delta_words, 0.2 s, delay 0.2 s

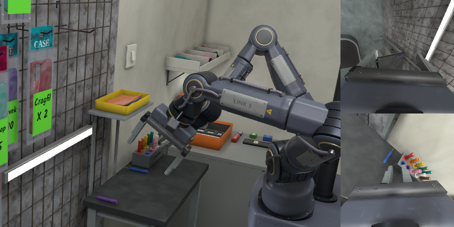R 31 587 1622, -67 70 24, -24 -51 82, 24. L -6 423 1077, -45 87 22, -82 -50 28, 110. Base. Camera 713, 3 28 96, 99 -10 0

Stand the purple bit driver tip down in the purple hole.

R left 13 down 1 near 36 tipaway 11 ccw 12 tipright 4 L right 0 tipaway 0 B500500500
